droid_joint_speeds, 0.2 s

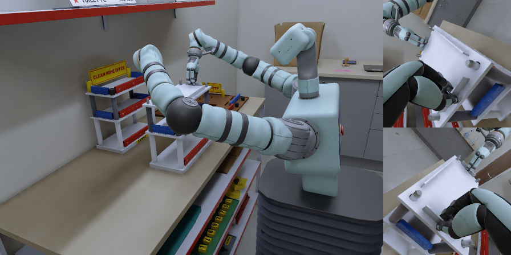R joints 100 54 -49 68 157 -115 -4, 546 -142 1170, -2 0 -100, 0 100 0, 0, tips 13 33 104, 18 44 105, 3 45 105. L joints 109 66 -68 83 151 -88 -23, 544 137 1171, 23 0 -97, 1 100 0, 0, tips 12 -33 104, 17 -44 103, 3 -44 106. Torso joints 211. Base. Camera -2 988 1507, 41 -82 -40, -90 -43 -5

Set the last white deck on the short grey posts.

[0.00, 0.00, 0.00, 0.00, 0.00, 0.00, 0.00, 0.98, -0.001, -0.008, 0.001, -0.001, 0.011, 0.001, -0.005, 0.014, 0.002, 0.00, 0.00, 0.00, 0.00, 0.00, 0.00, 0.00, 0.98, 0.000, 0.010, 0.003, 0.000, -0.011, 0.001, 0.000, -0.010, 0.002, 0.000, 0.000, 0.000, 0.00]
